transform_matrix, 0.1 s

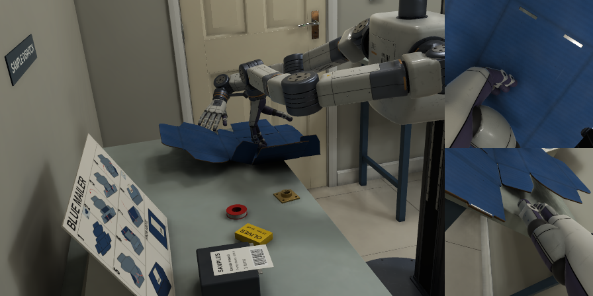R 577 -488 764, 22 26 -94, 29 90 32, 30, tips 55 104 74, 26 143 96, 5 154 102, -18 145 97, -40 122 85. L 397 -193 857, -68 20 -71, -67 21 71, 96, tips 15 17 120, 21 -109 122, 4 -109 123, -13 -112 118, -28 -109 99. Base. Camera 688 1268 1440, -7 -92 -39, -99 11 -9
right matrix: -0.930 0.290 0.224 0.577 0.344 0.901 0.264 -0.488 -0.126 0.323 -0.938 0.764; gripper: 0.030; thumb: 0.055 0.104 0.074; index: 0.026 0.143 0.096; middle: 0.005 0.154 0.102; ring: -0.018 0.145 0.097; little: -0.040 0.122 0.085
left matrix: -0.289 -0.675 -0.679 0.397 -0.957 0.206 0.203 -0.193 0.003 0.709 -0.705 0.857; gripper: 0.096; thumb: 0.015 0.017 0.120; index: 0.021 -0.109 0.122; middle: 0.004 -0.109 0.123; ring: -0.013 -0.112 0.118; little: -0.028 -0.109 0.099
base: 0.000 0.000 0.000

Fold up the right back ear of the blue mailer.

right matrix: -0.931 0.291 0.223 0.578 0.344 0.901 0.264 -0.489 -0.124 0.322 -0.938 0.762; index: 0.026 0.144 0.096; ring: -0.018 0.145 0.098; little: -0.040 0.123 0.084
left matrix: -0.291 -0.663 -0.690 0.397 -0.957 0.200 0.211 -0.192 -0.002 0.722 -0.692 0.852; thumb: 0.014 0.017 0.120; index: 0.022 -0.115 0.119; middle: 0.004 -0.116 0.122; little: -0.028 -0.109 0.098
